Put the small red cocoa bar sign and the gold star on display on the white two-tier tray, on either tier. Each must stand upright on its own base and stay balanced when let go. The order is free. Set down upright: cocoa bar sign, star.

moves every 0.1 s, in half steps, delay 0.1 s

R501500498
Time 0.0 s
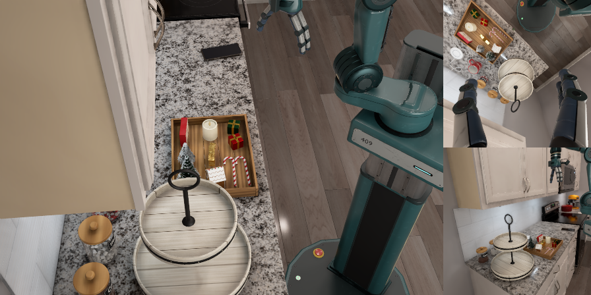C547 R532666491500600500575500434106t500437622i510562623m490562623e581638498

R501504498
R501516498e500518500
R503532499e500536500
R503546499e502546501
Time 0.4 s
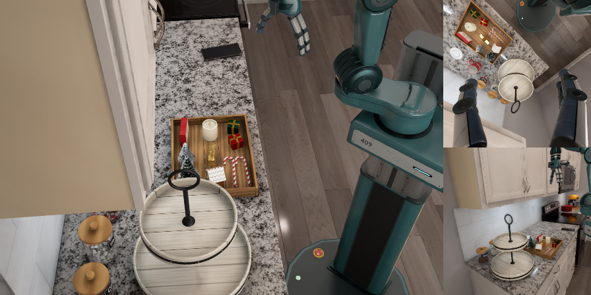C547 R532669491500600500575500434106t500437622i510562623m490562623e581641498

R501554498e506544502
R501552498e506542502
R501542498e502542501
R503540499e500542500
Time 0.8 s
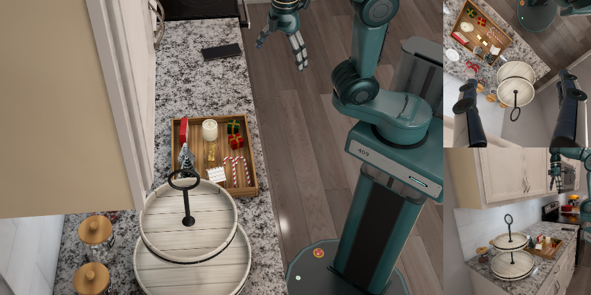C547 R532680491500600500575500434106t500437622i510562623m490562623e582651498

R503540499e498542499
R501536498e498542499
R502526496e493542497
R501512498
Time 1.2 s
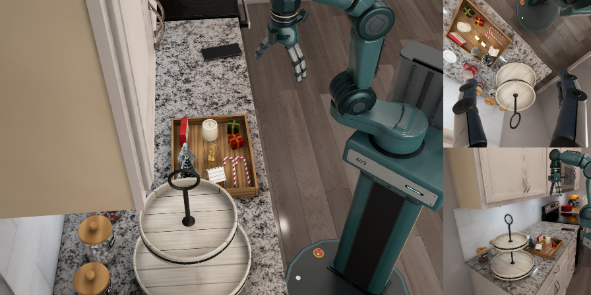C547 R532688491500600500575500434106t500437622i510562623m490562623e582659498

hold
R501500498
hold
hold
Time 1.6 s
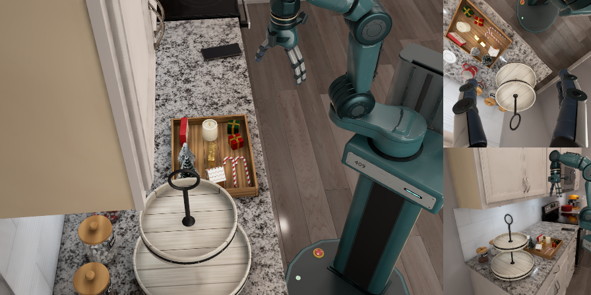C547 R532688491500600500575500434106t500437622i510562623m490562623e581660498

R491516507498508499500t500504500i500496500m500496500
R477534519498516499500t500512500i500488500m500488500
R464552530496528498500
R453566539494536498500t500510499i500490499m500490499
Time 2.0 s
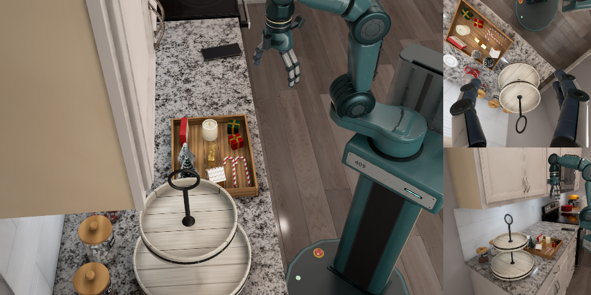C547 R528695494501600498567498426092t500446623i510552624m490552624e580660499

R448576546493546497500t500507499i500490499m500490499
R446580547491554496500t500506500i500489500m500489500
R443580548490558498500t500505500i500489500m500489500
R444580546489562500500t500506500i500495500m500495500
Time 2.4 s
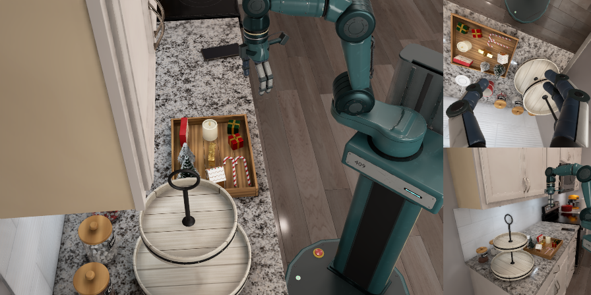C547 R516711504502600491535491407072t500454622i510540623m490540623e572662503

R447578545488564502500t500507500i500496500m500496500
R449576544488564504500t500504500i500499500m500499500
R449574544490564504500t500503501i500493500m500493500
R452574543491564507500t500501500i500498500m500498500
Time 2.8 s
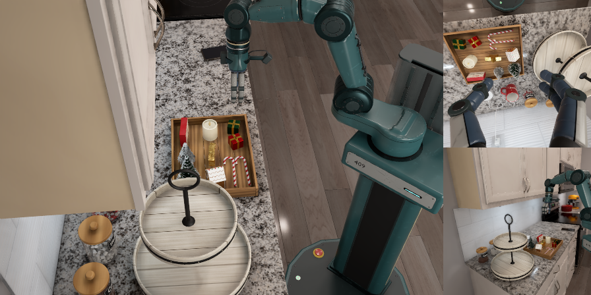C547 R505728514495598483490482402062t500460622i510536623m490536623e563665508

R453572541491564507500t500503500
R453572541490564509500t500506500i500496500m500496500
R451572540492564510500t500513499i500490499m500490499
R451572540494566510500t500501500i500500499m500500499
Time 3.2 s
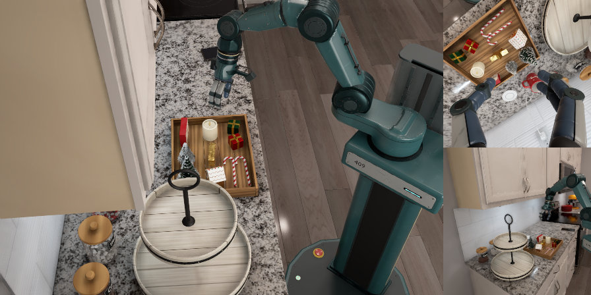C547 R494744524481596481448474419050t500466623i510531623m490531623e555670514

R451574540494566510500i500505500m500505500
R448576541495564513500
R446578542496564514500
R446580542497564512500
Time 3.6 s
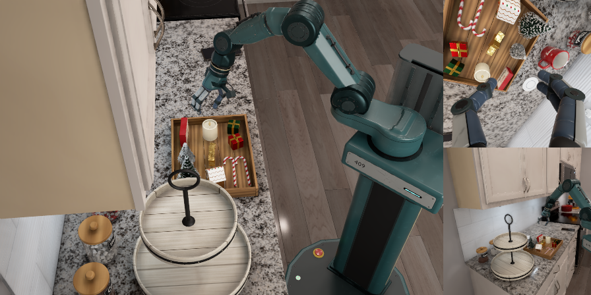C547 R483760533467594489419466453057t500464623i510535623m490535623e547677518

R446580542499560513500
R446580542502556512500
R449578544502550512500
R453574541502542510500
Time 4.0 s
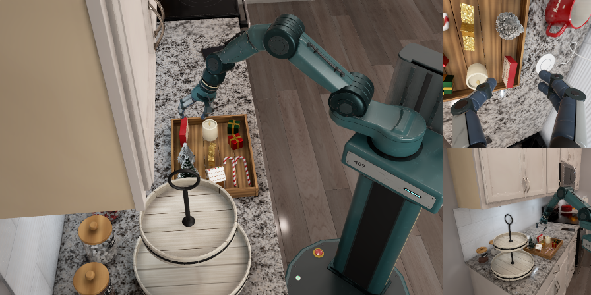C547 R472778544459591504409459489057t500464623i510536623m490536623e536691521

R461564536501530507500
R469552528502518505500
R478538521
R485526515
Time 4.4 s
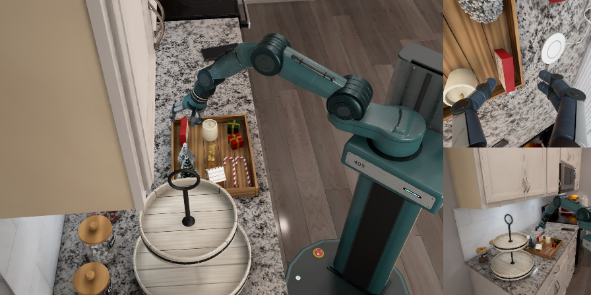C547 R464791551457590511410457503057t500464623i510536623m490536623e531705523

R492512508
R499504502
hold
hold
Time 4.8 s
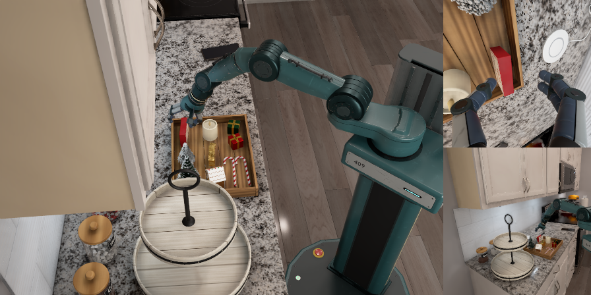C547 R464792552457589512410456502057t500464623i510536623m490536623e530708523

hold
hold
R503496497
hold
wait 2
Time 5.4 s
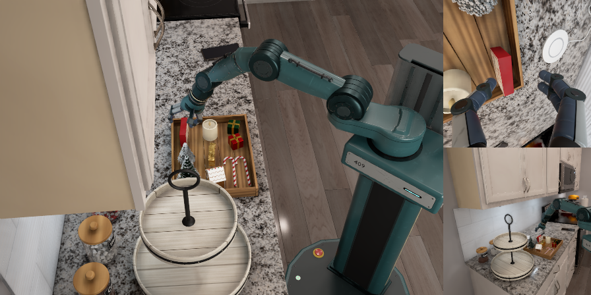C547 R464792552457589512410456502057t500464623i510536623m490536623e530707523

R503516497500500496500t500505500i500495500m500495500
R505536498499502491500
R505548498499502491500t500505499i500495500m500495500
R503548497501502492500t500505499i500495500m500495500
R503540499i500498500m500498500
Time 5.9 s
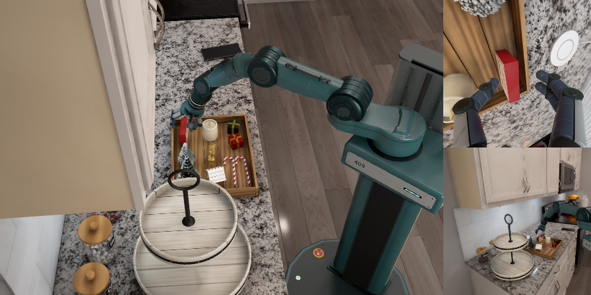C547 R464801552463592512408462504046t500470622i510530623m490530623e529717523

R503530499t500510498i500492499m500492499
R503514499t500502500i500498500m500498500
R503504497t500508499i500493499m500493499
Rt500496501i500501500m500501500
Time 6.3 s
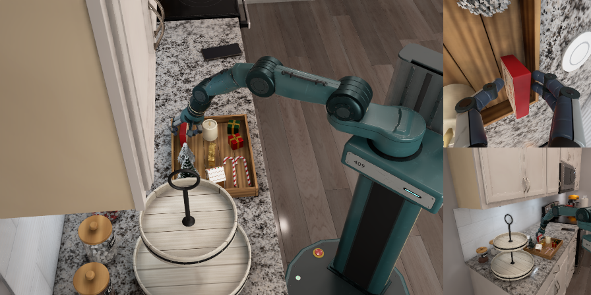C547 R464805552463592512407462504036t500475621i510526623m490526623e528721522

hold
Rt500502501i500497501m500497501
R502500501t500504501
hold
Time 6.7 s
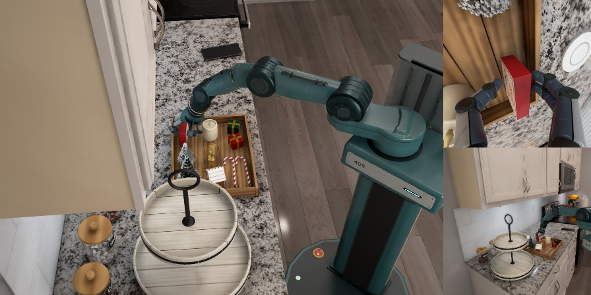C547 R464805552463592512407462503035t500475622i510524623m490524623e528721522

R503500499t500505500i500495500m500495500
Rt500506500i500495500m500495500
Rt500506500i500495500m500495500
Rt500505500i500495500m500495500
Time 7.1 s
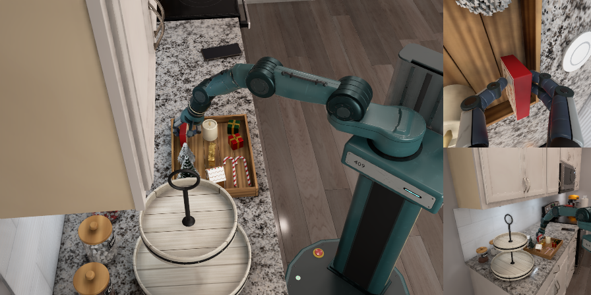C547 R464805552463592512407462503022t500482623i510518623m490519623e528722522

Rt500502500i500499500m500499500
Rt500507497i500495498m500495498
Rt500513494i500491496m500490496
R501496498t500517492i500487495m500487495
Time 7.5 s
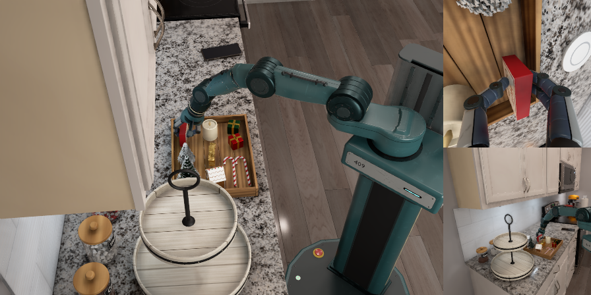C547 R464805552463592512407462503019t500484622i510517623m490517623e528722522

R503478499i500488496
R503456499500498500500
R503440499t500515494
R503434497
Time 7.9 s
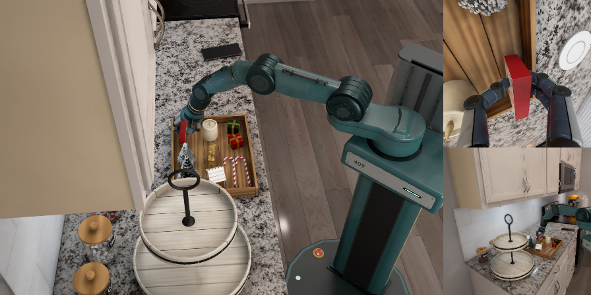C547 R464800552463592512407462503018t500484622i510516623m490517623e529715522

R503438497
R503450499
R503472499
hold
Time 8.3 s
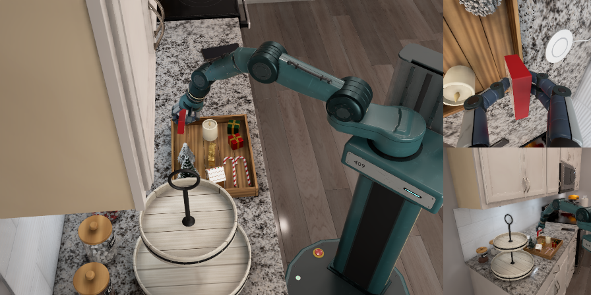C547 R464788552463592512407462503018t500484622i510516623m490517623e530707522

hold
hold
R517484485
R533468468
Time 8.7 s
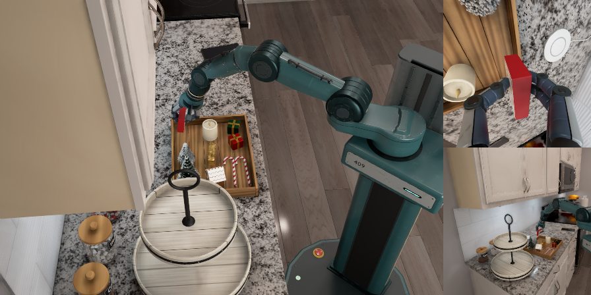C547 R465787551463592512407463503018t500484622i510516623m490517623e530704521

R547452450
R554446438
R559444427498502499500
R558444418499504497500
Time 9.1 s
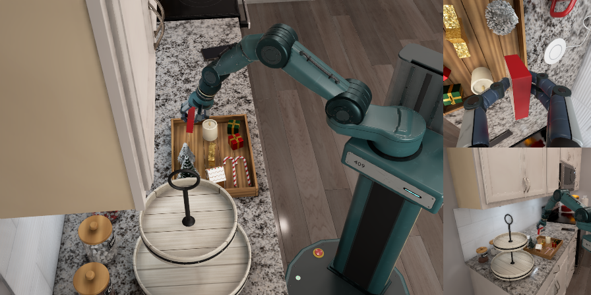C547 R476776539463592512408462503018t500484622i510516623m490517623e536686513

R554446412499508497500
R549448408501510498500
R546452404502512496500
R547454403500514496500
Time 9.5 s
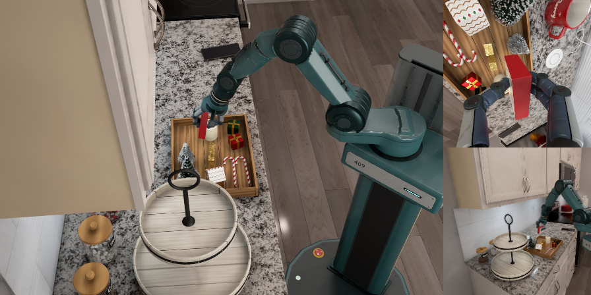C547 R486766520464592515408463509018t500484622i510516623m490517623e545673496

R545454402500514496500
R543454403500514496500
R539458401500516496500
R538460399500518496500
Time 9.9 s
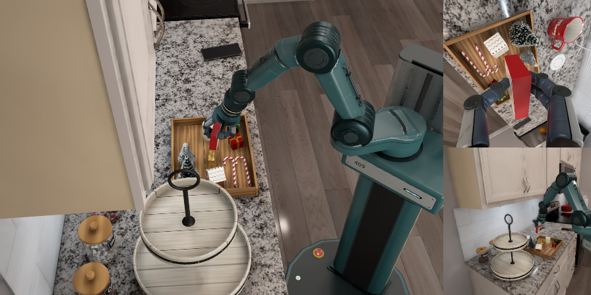C547 R494756499468593518408465519018t500484622i510516623m490516623e555666478

R537460396500518496500
R536462398499516497500
R532466396499516497500
R529470395500518496500
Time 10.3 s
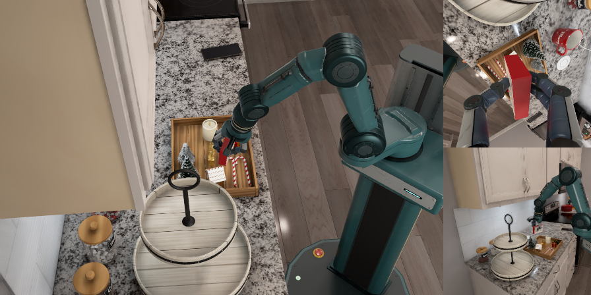C547 R501749476473594521411467531018t500484622i510516623m490516623e565664463

R523474393500518496500
R519478393499516497500
R515482391497516497500
R509488391497516497500
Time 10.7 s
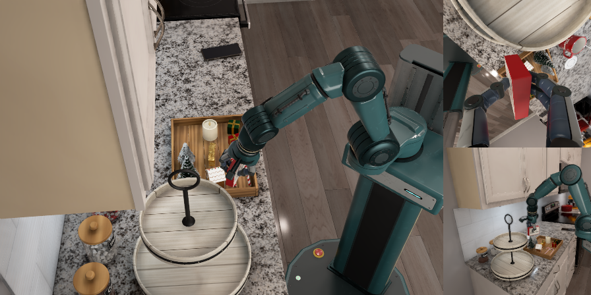C547 R505744453478595524414470542018t500484622i510516622m490516623e568664452

R496494390499514497500
R485498392499514497500
R471500399498512499500
R459504411498510499500
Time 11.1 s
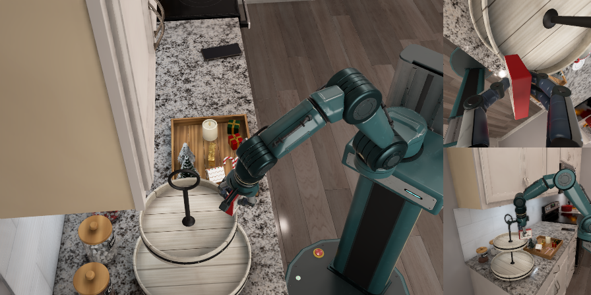C547 R502743430483595526419471551018t500484622i510516622m490516623e561671440

R453504431498508499500
R452504448498506499500
R460502466498504499500
R471502481497504501500
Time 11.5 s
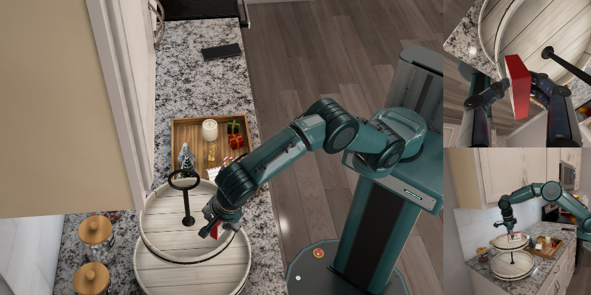C547 R493744417485595526421473555018t500484622i510516622m490516623e550682432

R485500494
R496498498
hold
hold
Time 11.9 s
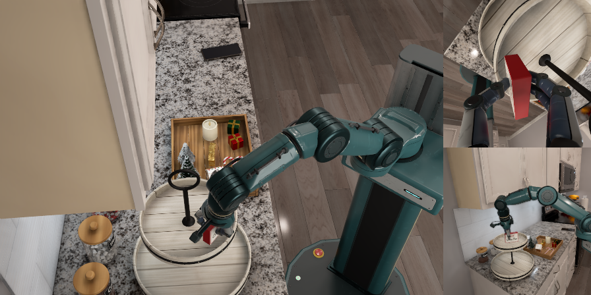C547 R491745416485596525422473556018t500484622i510516622m490516623e549685432

hold
hold
R500498506
R499498508
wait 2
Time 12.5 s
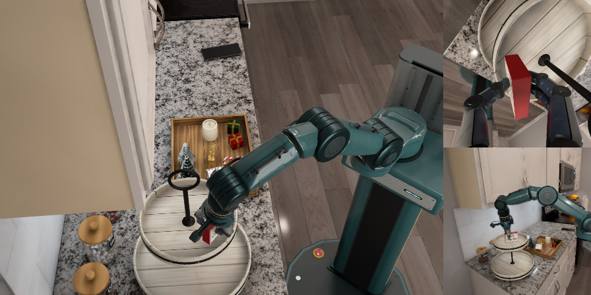C547 R490745416485596525422473556018t500484622i510516622m490516623e548684432

hold
R494512508
R490524513
R489530515
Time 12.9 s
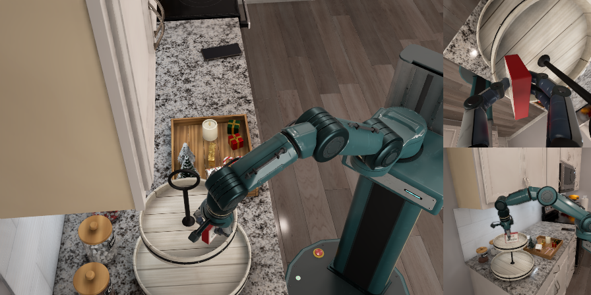C547 R489747417485595526422473556018t500484622i510516622m490516623e547685432

R494530510
R497528507
R498524504
R501518503
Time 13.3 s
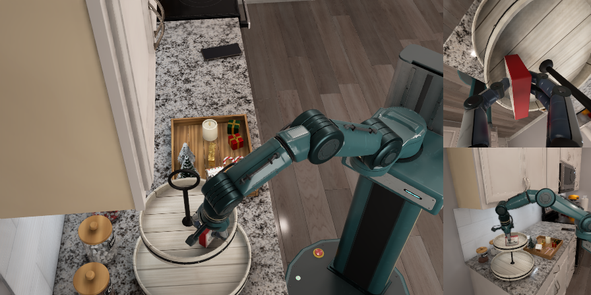C547 R488753419485596525422473556018t500484622i510516622m490516623e546687432

R501512503
hold
hold
hold
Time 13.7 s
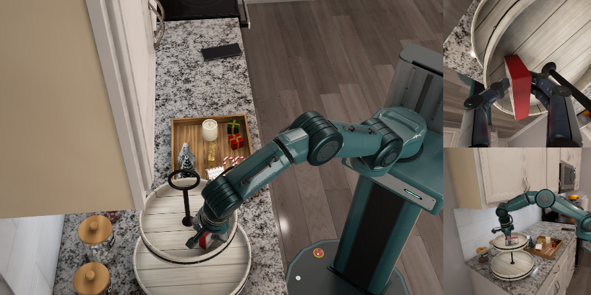C547 R488755419485596525422473556018t500484622i510516623m490516623e546688432

R501500503500498500500t500508497i500494498m500494498
Rt500501500i500499500m500499500
Rt500498500i500501500m500501500
R501494503t500497500i500503500m500503500
R501476503t500496500i500504500m500504500
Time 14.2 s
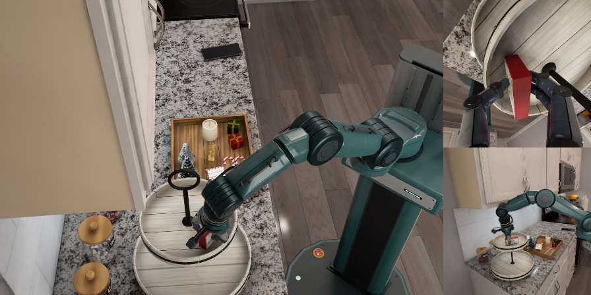C547 R488755419485595525421473555021t500482622i510518623m490518623e546688432

R506458502500502500500t500492500i500508500m500508500
R524444504t500484500i500515500m500515500
R545440506t500485500i500514500m500514500
R567462526498498499500
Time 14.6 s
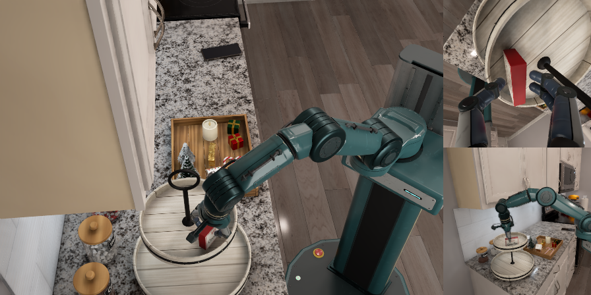C547 R492744419485596525422473556048t500468622i510531623m490531623e551681433

R580492553497494497500
R562514580497490497500
R532524600495488496500
R507528613494486493500
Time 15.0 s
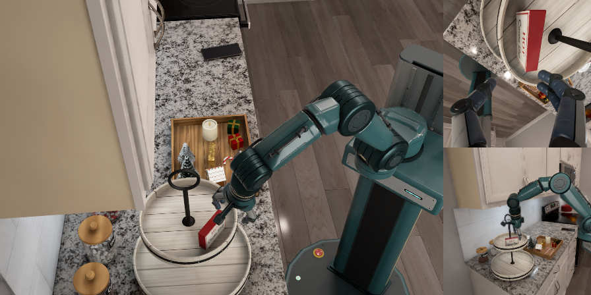C547 R504745430484596522418475552057t500464622i510535623m490535623e562669443

R493528614492484492500
R485530613492482492500
R484530610494482493500
R482532610494480493500e463500569
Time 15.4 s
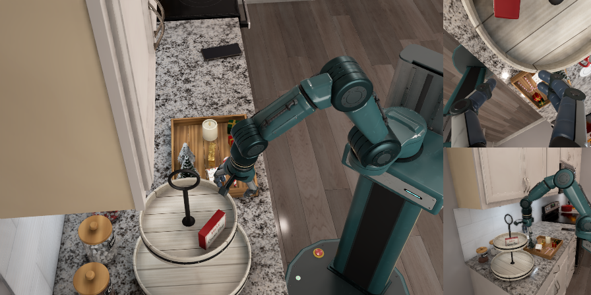C547 R503751454487598515412482543057t500464622i510535623m490535623e559667456

R481534607492480492500e457506571
R479538608492480492500
R479540606492480492500
R481544603494480493500
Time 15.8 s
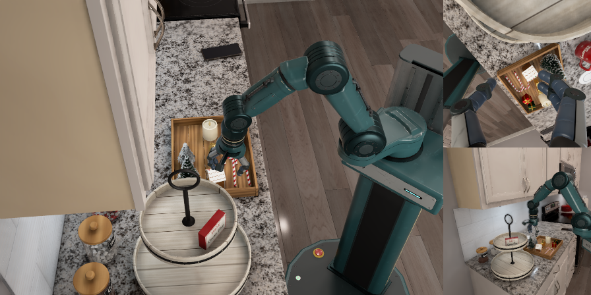C547 R499759477491599508405489530057t500464622i510535623m490535623e550670471

R483548599494480493500
R483552597495482491500
R483556597495482491500
R484558595496484494500
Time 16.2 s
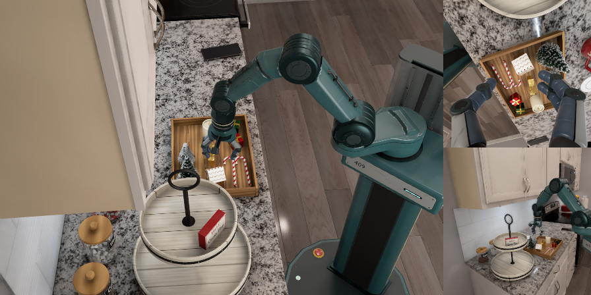C547 R494772500497600502401497516057t500464622i510535623m490535623e539678487

R485558593497486497500
R485556587497490497500
R486552581499492497500
R488544571
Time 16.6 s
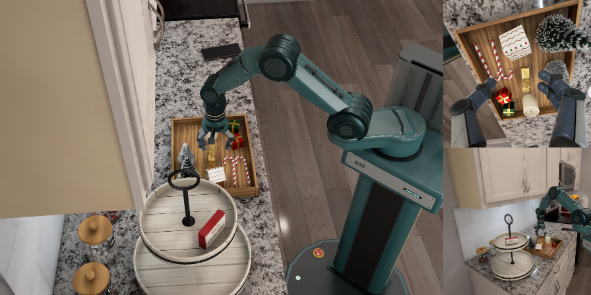C547 R491783517500600500400500508057t500464622i510535623m490535623e531690502

R491534559
R493524543
R497518529
R500510515
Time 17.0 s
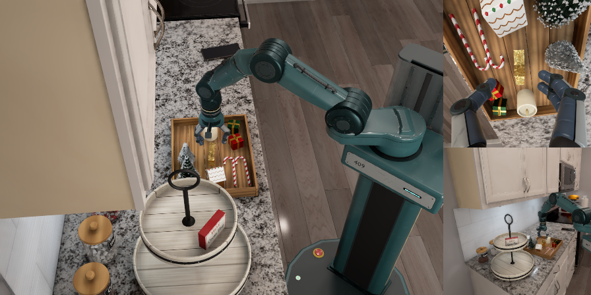C547 R489790529500600500400500507057t500464622i510535623m490535623e529697509

hold
hold
hold
hold
hold
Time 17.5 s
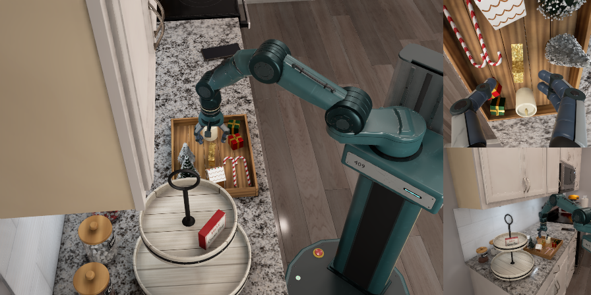C547 R489791530500600500400500507057t500464622i510535623m490535623e529698510

R503498497
R504498495
hold
R503498499
hold
Rt500503500i500497500m500497500
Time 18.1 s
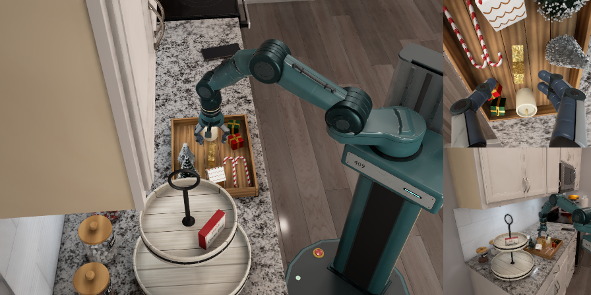C547 R489791530500600500400500507057t500464622i510535623m490535623e529698509

R503514499t500505500i500495500m500495500
R501534498t500505500m500495500
R500548500t500505500i500495500m500495500
R502554501t500501500i500499500m500499500
R502546501t500506499i500495500m500496500
